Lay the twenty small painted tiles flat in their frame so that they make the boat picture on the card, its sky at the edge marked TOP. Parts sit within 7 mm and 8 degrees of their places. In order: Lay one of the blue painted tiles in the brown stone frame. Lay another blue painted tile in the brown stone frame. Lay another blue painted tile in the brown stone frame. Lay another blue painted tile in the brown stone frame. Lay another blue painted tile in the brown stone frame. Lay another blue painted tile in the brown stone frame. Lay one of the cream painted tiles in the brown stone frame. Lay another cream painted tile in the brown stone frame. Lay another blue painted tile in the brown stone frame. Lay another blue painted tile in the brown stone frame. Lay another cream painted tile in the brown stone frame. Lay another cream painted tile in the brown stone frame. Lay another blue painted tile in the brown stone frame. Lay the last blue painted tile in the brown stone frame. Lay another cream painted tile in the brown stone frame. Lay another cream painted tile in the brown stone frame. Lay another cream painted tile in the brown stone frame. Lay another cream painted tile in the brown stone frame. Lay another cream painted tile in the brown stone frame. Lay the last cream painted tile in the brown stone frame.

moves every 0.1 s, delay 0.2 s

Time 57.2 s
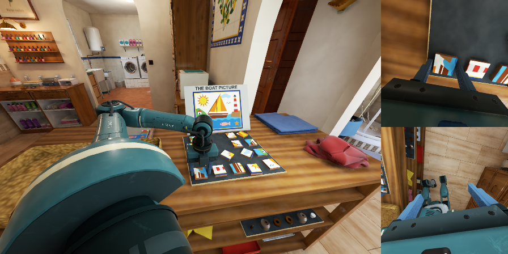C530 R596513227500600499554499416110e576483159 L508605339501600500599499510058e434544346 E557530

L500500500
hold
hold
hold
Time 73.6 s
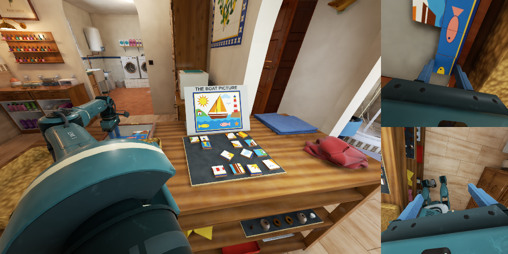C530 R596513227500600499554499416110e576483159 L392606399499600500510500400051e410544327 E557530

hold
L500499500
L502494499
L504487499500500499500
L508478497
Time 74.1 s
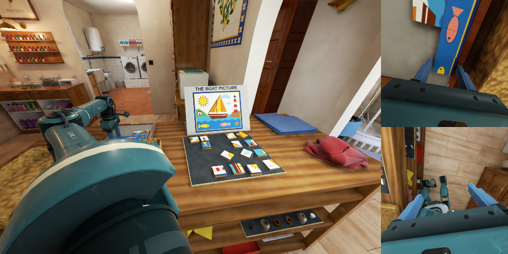C530 R596513227500600499554499416110e576483159 L392605399499600500510500400058e410544326 E557530

L515470494500500499500
L527466488500500499500
L538467483500499498500
L548471479500499497500e488498481
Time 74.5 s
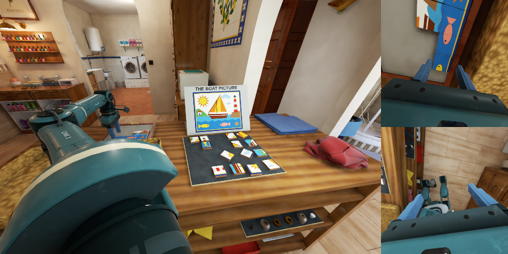C530 R596513227500600499554499416110e576483159 L397595397500600500510500400058e407540322 E557530

L553477477
L556484477500500497500
L558489476499500497500
L558494476500499496500e498505497
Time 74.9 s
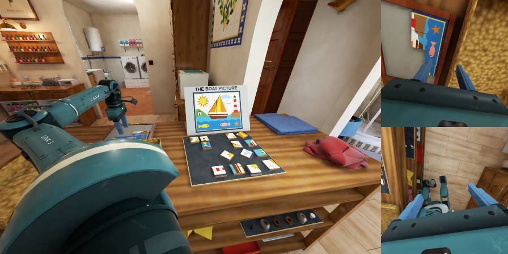C530 R596514227500600499554499416110e576483159 L418584389503600501511501401058e403539315 E557530

L558497476500499496500
L559499476
L560500476500500497500
L559501476500500496500e505503510
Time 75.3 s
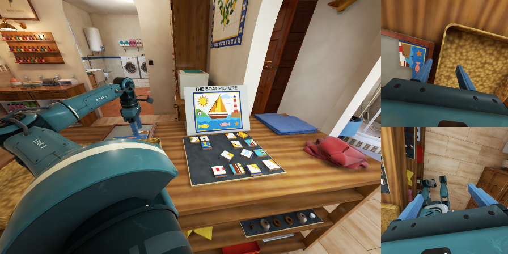C530 R596514227500600499554499416110e576483159 L442581379507600502512501401058e402540314 E557530

L559501476500499496500e509505516
L559501477500499496500
L559500476500500496500
L559500476500500496500
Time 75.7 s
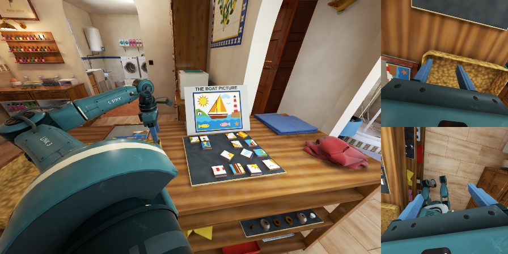C530 R596513227500600499554499416110e576483159 L466581368511599502513501401058e406540320 E557530

L559501476500499496500
L559503476500499497500
L559504476500500497500
L558509477500500496500
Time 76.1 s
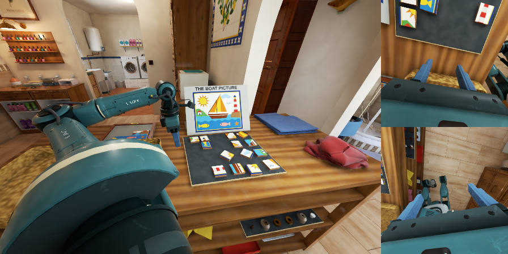C530 R596513227500600499554499416110e576483159 L491581358516599503514501401058e415540332 E557530

L556514478500499496500
L553521478500499497500
L547526480500500497500
L536529485
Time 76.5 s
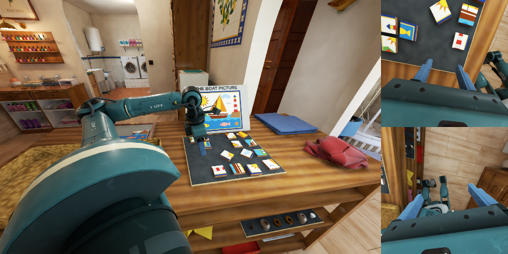C530 R596513227500600499554499416110e576483159 L515585348520598503514500401058e433542346 E557530

L523529491500500498500
L511523496
L504515499e502500502
L500507500e500497500
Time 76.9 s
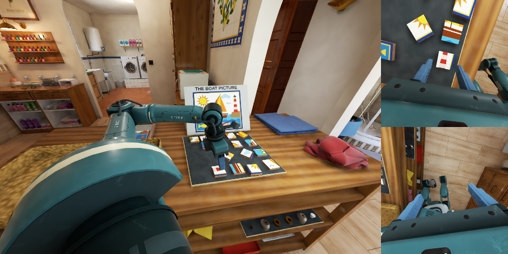C530 R596513227500600499554499416110e576483159 L528597343522598503514500401058e442546350 E557530

hold
hold
hold
hold
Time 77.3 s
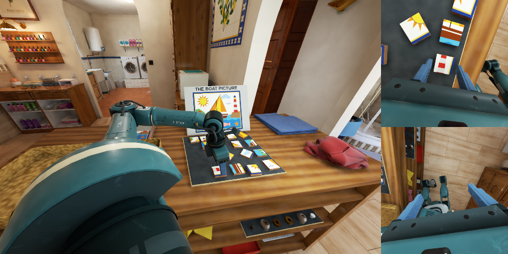C530 R596514227500600499554499416110e576483159 L529600342522597503514500401058e442545350 E557530

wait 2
L500502500
L501505500
L501508500499500501500
L500511499
L500510499499500500500
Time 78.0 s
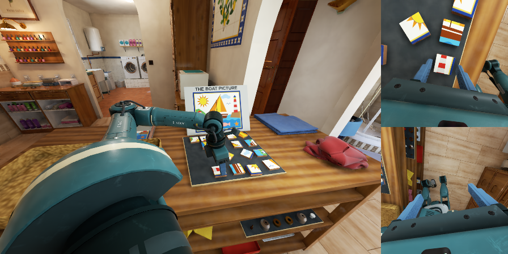C530 R596514227500600499554499416110e576483159 L529602342522597503514500401058e443546351 E557530

L500507500
hold
hold
hold
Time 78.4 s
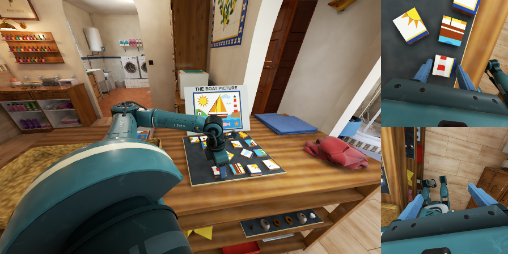C530 R596514227500600499554499416110e576483159 L529605342522598502514499401058e443546351 E557530

L500500500500500500487
hold
hold
hold
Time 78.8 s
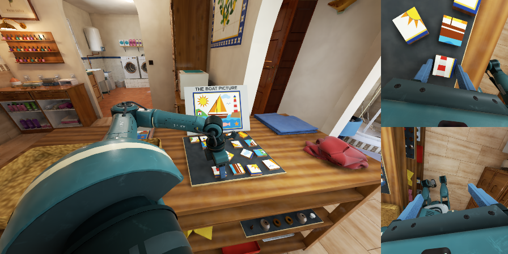C530 R596514227500600499554499416110e576483159 L529605342522598502514499401050e443546351 E557530

hold
L500500500500500500494
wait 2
L500494500
L499487501501500500500
L493478506501497500500
L485471512501493501500
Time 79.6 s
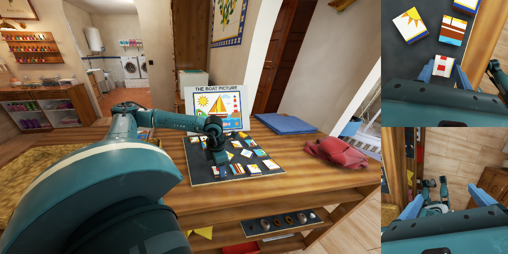C530 R596514227500600499554499416110e576483159 L529604342522598502514499401049e443546351 E557530

L472471523500488501500
L461474533500484500500
L454482539500481500500
L452489542500479500500
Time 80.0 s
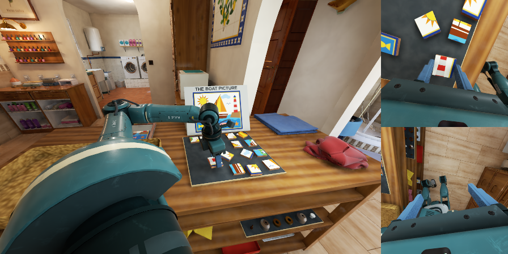C530 R596514227500600499554499416110e576483159 L520593350521598505527500404049e432542345 E557530

L451495543500478500500e470498477
L450499543500478500500
L449500543501478501500
L450500542501479501500
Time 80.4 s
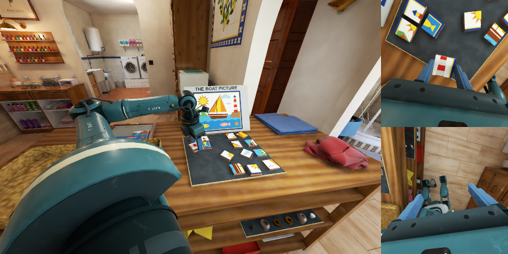C530 R596513227500600499554499416110e576483159 L500588367519598511555499416049e418541335 E557530

L451500543500479500500
L451500543500478500500e492499491
L450500542501478501500e495503495
L450500542501479501500
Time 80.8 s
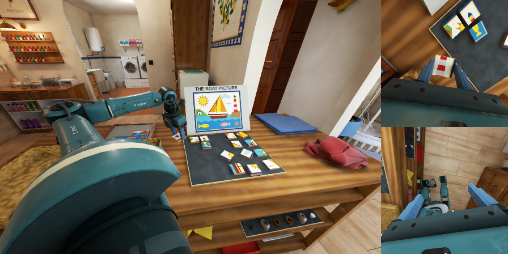C530 R596513227500600499554499416110e576483159 L479588386515598516578499437049e413539329 E557530

L451499542500479500500
L451500542500478500500
L452501542501478500500
L451503543501479501500
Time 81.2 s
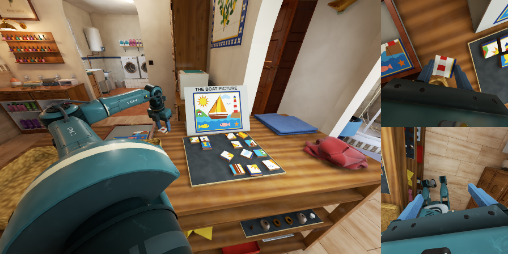C530 R596514227500600499554499416110e576483158 L458589403508598520594499465049e413540330 E557530

L453508542501480501500e518506518
L456514539501480500500
L464521531501484500500
L474525523500488501500
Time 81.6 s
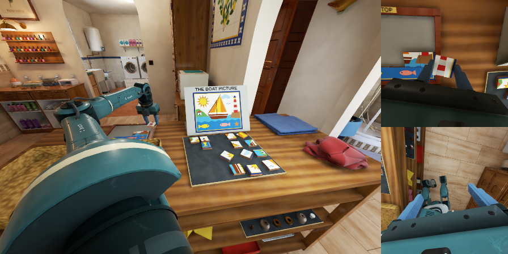C530 R596513227500600499554499416110e576483159 L437591421502598522600500495049e421541337 E557530

L487521513500494501500
L496515506
L500508501
L502503500501500500500
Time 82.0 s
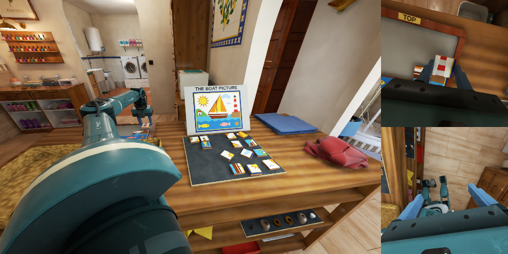C530 R596513227500600499554499416110e576483159 L427599429498598522600500510049e427542342 E557530

hold
hold
hold
hold
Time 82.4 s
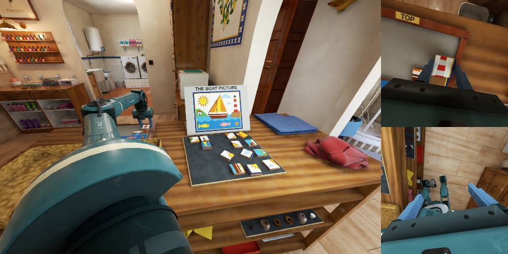C530 R596513227500600499554499416110e576483159 L427601429498597523600500510049e427542342 E557530

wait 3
L501500501
hold
L501500500
hold
hold
L499501500
L498503501
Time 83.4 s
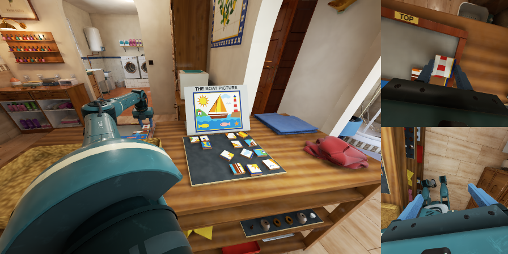C530 R596513227500600499554499416110e576483159 L428601429498597523600500510049e427542342 E557530

L498505501
L498506501
L498506500
L499507500
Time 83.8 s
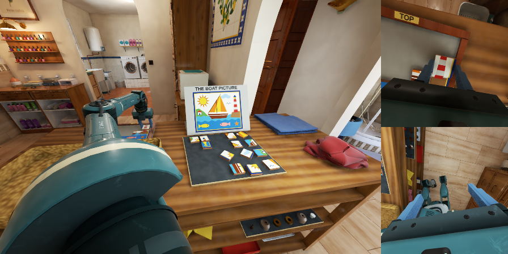C530 R596513227500600499554499416110e576483159 L427603430498597523600500510049e427542342 E557530

L500506500
L501504500
hold
L501501499499500500500
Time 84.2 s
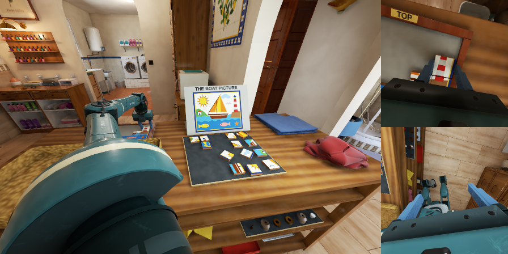C530 R596513227500600499554499416110e576483159 L427605430498597523600500510049e428543343 E557530

L502501498
hold
hold
L501501499
hold
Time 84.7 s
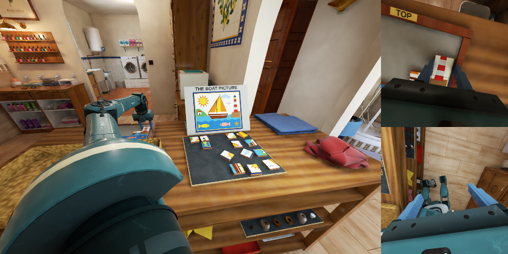C530 R596513227500600499554499416110e576483159 L427605429498597522600500510049e427542343 E557530

hold
hold
L500500500500500500500
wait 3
L500500500500500500510
L500500500500500500509
hold
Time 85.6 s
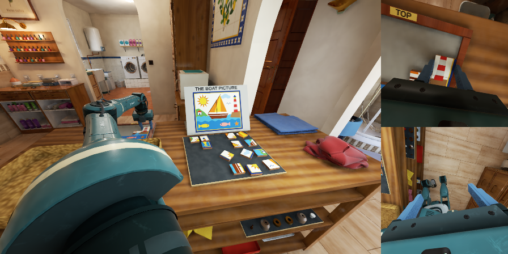C530 R596513227500600499554499416110e576483159 L427605429498597522600500510049e427542342 E557530

hold
L500498500
L501494500
L505488497500503500500
